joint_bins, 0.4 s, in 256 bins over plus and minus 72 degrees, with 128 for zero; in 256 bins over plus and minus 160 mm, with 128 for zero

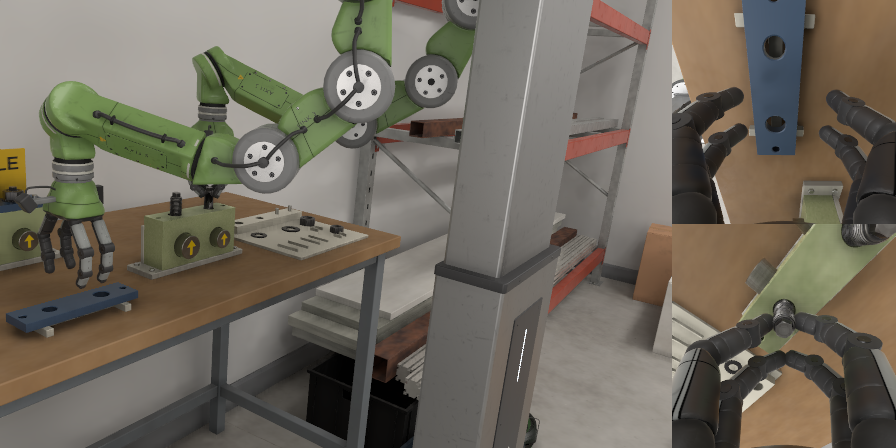R joints -28 21 23 68 122 146 107, 523 43 141, 0 0 -100, 73 68 0, 14, tips 18 -15 147, 18 15 147, -18 7 143, -18 -5 143. L joints 31 -6 41 69 132 131 -79, 436 414 68, 0 0 -100, 100 0 0, 70, tips 18 44 147, 18 -42 147, -18 -42 147, -18 43 147. Torso joints 837. Base. Camera -428 957 426, 54 -80 -25, -81 -58 9

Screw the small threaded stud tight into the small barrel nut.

127 128 120 141 120 137 198 0 129 126 129 128 131 129 128 130 129 128 125 129 128 128 128 128 128 128 128 142 128 128 128 128 128 128 128 128 128 128 128 128 128 128 128 128
